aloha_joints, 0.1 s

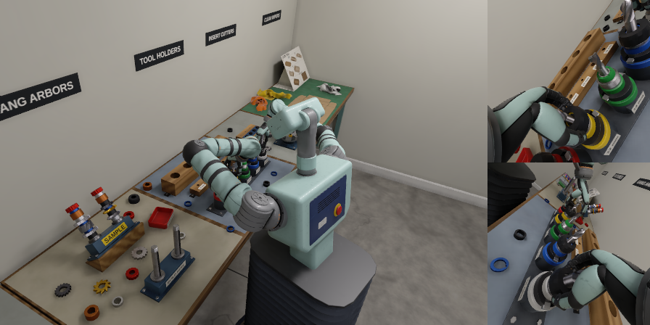R joints 60 69 -31 71 145 -108 -35, 553 -363 130, -1 -1 -100, 14 99 -1, 43, tips 12 12 104, 20 68 105, 5 68 105. L joints 113 26 -88 104 96 -102 141, 471 -74 131, 0 0 -100, -100 -6 0, 43, tips 14 -12 105, 20 -67 105, 6 -68 105. Torso joints 189. Base. Camera -392 842 1002, 55 -63 -55, -72 -69 6
[1.979, 0.447, -1.543, 1.809, 1.674, -1.776, 2.466, 0.53, 0.014, -0.012, 0.105, 0.020, -0.067, 0.105, 0.006, -0.068, 0.105, 1.054, 1.200, -0.546, 1.234, 2.525, -1.887, -0.607, 0.54, 0.012, 0.012, 0.104, 0.020, 0.068, 0.105, 0.005, 0.068, 0.105, 0.189, 0.000, 0.000, 0.000]

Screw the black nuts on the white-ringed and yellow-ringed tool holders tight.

[1.827, 0.566, -1.425, 1.899, 1.454, -1.553, 1.941, 0.34, 0.014, -0.032, 0.101, 0.019, -0.056, 0.103, 0.005, -0.056, 0.102, 0.896, 1.334, -0.493, 1.498, 2.243, -1.448, -0.286, 0.34, 0.014, 0.031, 0.100, 0.019, 0.057, 0.103, 0.005, 0.056, 0.102, 0.189, 0.000, 0.000, 0.000]
